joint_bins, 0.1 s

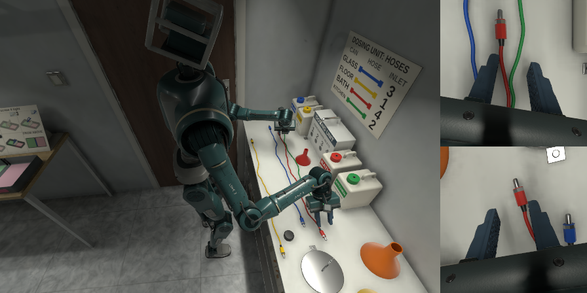R joints 18 30 -16 93 7 -101 106, 460 -397 69, 11 -43 -90, -99 6 -14, 34. L joints 31 6 -37 80 -6 -103 101, 516 166 65, 23 42 -88, 94 -33 9, 34. Torso joints 488. Base. Camera 51 -711 875, 6 72 -69, 98 -16 -7

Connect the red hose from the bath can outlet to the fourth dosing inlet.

129 127 127 126 128 128 128 80 127 127 132 125 125 127 135 79 128 128 128 128
